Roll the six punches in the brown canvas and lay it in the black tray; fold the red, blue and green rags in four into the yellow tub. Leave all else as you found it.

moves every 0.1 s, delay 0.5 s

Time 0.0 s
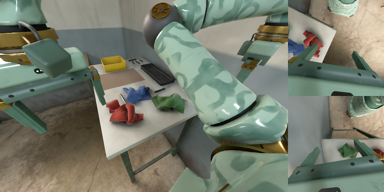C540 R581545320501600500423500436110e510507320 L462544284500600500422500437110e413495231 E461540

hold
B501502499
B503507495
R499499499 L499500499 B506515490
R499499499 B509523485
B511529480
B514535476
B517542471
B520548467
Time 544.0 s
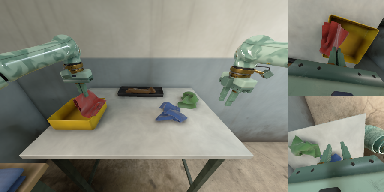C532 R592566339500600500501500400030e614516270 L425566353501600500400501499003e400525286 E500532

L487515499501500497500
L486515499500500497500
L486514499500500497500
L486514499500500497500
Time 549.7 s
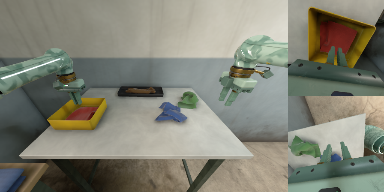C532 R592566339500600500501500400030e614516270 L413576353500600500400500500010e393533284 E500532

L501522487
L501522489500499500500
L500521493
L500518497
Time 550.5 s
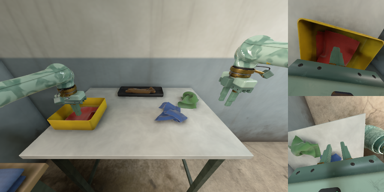C532 R592566339500600500501500400030e614516270 L414590344500600500400500500000e385539278 E500532

hold
hold
hold
hold
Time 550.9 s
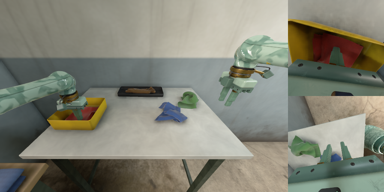C532 R592566339500600500501500400030e614516270 L414596344500600500400500499000e385542278 E500532

hold
L500500500
hold
L500500499
L500500499
L502501499
L504501500
L506500500
L506500500
L505500500
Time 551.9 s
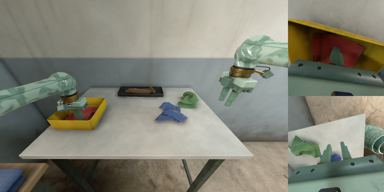C532 R592566339500600500501500400030e614516270 L414597344500600500400500500000e385543278 E500532

L505501500
L505500500
L505500500
L505500500
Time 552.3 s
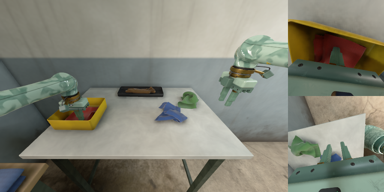C532 R592566339500600500501500400030e614516270 L416598344500600500400500500000e385543278 E500532

L505501500
L505500500
L505500500
hold
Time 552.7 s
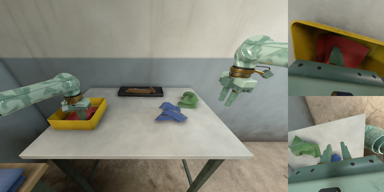C532 R592566339500600500501500400030e614516270 L418598344500600500400500499000e386543279 E500532

hold
hold
hold
L502499500
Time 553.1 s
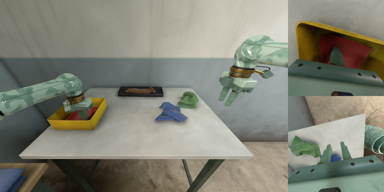C532 R592566339500600500501500400030e614516270 L420598345500600500400500500000e387543280 E500532

L504500501
L505500501
L504500501
L504500501
L505500501
L505500501
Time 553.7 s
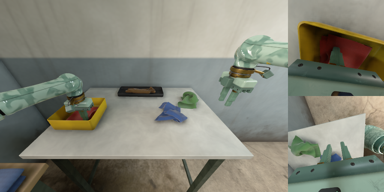C532 R592566339500600500501500400030e614516270 L421598345500600500400500500000e388543280 E500532

L505500501
L504500502
L504500502
L504500501
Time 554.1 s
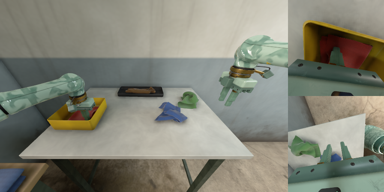C532 R592566339500600500501500400030e614516270 L423599345500600500400500499000e389543281 E500532

hold
hold
hold
L500496499
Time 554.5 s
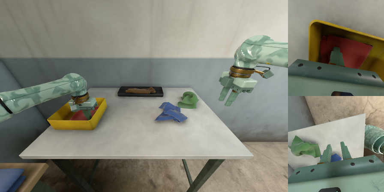C532 R592566339500600500501500400030e614516270 L425599346500600500400500499000e390543283 E500532

L500492499
L500486500
L500480500500501500510
L500475500500501500506
L500473499
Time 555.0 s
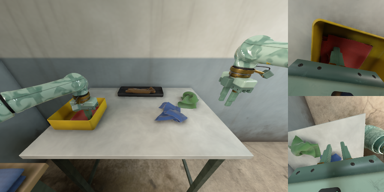C532 R592566339500600500501500400030e614516270 L426599347500600500400500500000e391543283 E500532

L500472499500500500507
L500471500500500500515
L500474500
L500478499500500500503
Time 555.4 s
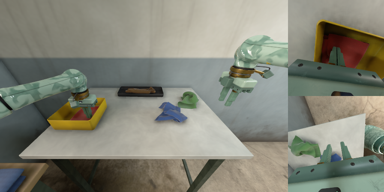C532 R592566339500600500501500400030e614516270 L426593347500600500400500500010e391540283 E500532

L500484499
L500489499
hold
L500498500
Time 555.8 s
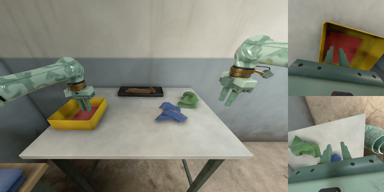C532 R592566339500600500501500400030e614516270 L426582347500600500400500501017e392534283 E500532

hold
hold
hold
B502500500
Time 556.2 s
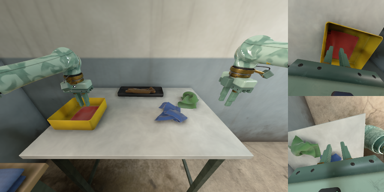C532 R592566339500600500501500400030e614516270 L426574347500600500400500500020e393531283 E500532

B505500500
B508500500
B511500500
B514500501
B516500501
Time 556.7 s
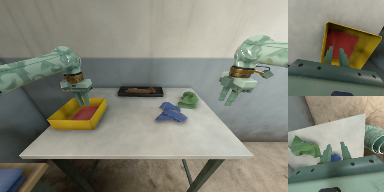C532 R592566339500600500501500400030e614516270 L426574347500600500400500501020e393530283 E500532

B518500500
B519500500
B518500501
B517500501
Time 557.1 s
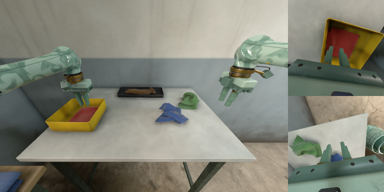C532 R592566339500600500501500400030e614516270 L426574347500600500400500501020e393530283 E500532

B516500500
R500499499 B514500500
B511500501
B508500501
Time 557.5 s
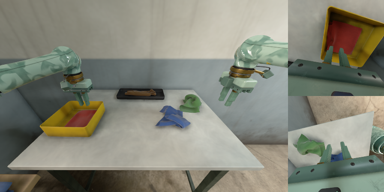C532 R592566339500600500501500400030e614516270 L426574347500600500400500501020e393530283 E500532

B505500500
hold
hold
hold
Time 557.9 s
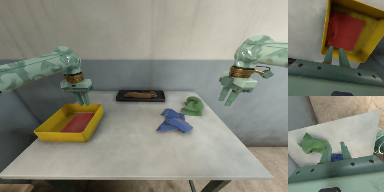C532 R592566339500600500501500400030e614516270 L426574347500600500400500501020e393530283 E500532

R497499500500498500500 L502499498
R493499501500495500500 L504498497500499500500
R488499502500492500500 L507497495500498500500
R484498502500489500500 L510496492500498500503
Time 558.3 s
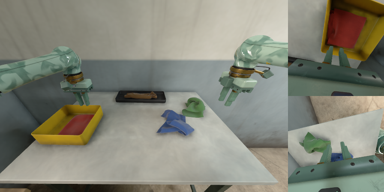C532 R592566339500600500501500400030e614516270 L426574347500600500400500501020e393530283 E500532

R479498503500487500500 L513496491500497500500
R477498503500485500503 L515496490500497500500
R476498504500484500500 L515495490500497500500
R476498504500484500500 L515495490500497500504
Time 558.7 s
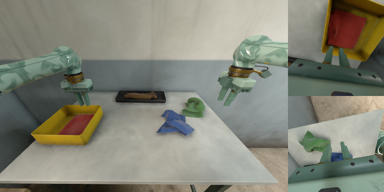C532 R591566340500600500504500400030e613516271 L426574346500600500400500500020e393530283 E500532

R475498504501484500500 L516495489500497499500
R475497504501483500500 L515496489500497499500
R476497504500483500500 L514496489500497500500
R476498504500484500500 L515497489500496500503
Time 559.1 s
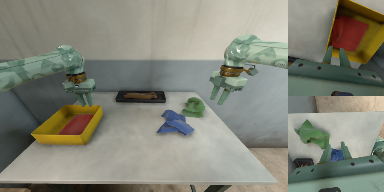C532 R582566341500600500523500403033e610516274 L432572343500600500400500496023e393528282 E500532

R476498504500484500500 L515498489500496500500
R476498504500484500500e485499509 L514498489500497500500
R476499505500484500500e483499510 L514498488500497500500
R476501505500484500500 L514499488500496499500
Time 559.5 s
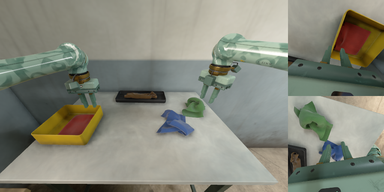C532 R572565343500600500546500411033e605516279 L438571338500600500400500491027e393526282 E500532

R477505505500484500500 L514501487500496499500
R478507505500484499500 L513501487500497500503
R478509505500484499500 L513501487500496500500
R478511506500484499503 L513502487499496500500
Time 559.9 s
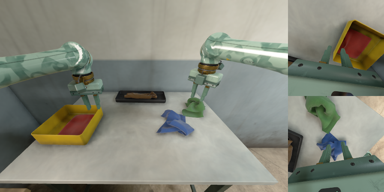C532 R561564345500600500566499425033e598517283 L444570334499600500401500486030e394524282 E500532

R478512506500484499500 L513503487499496500500
R479512506500484498500 L513503486500496500500
R478511506500484498500 L513502486500496500500
R479511506500484499500 L513502487500497500503
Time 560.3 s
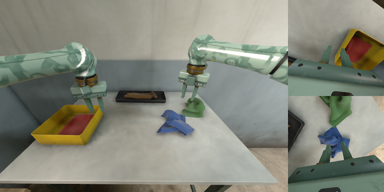C532 R551566348501600499582499443033e591518288 L450570329500600501402500481033e395522282 E500532

R478512506500484499500 L513503487500497499500
R479512506500484499500 L513503487500496499500
R480510505500486499500 L511502488500496500500
R484508504500488499500 L510501489500497500500
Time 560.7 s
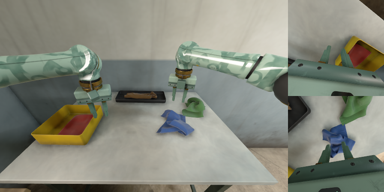C532 R542571350503600499594496465036e583523293 L456572323500600500403500475033e396520282 E500532

R488507503501491499500 L508501492500498500500
R492504502501494499500 L505500495
R496502501 L502500497500499500500
hold
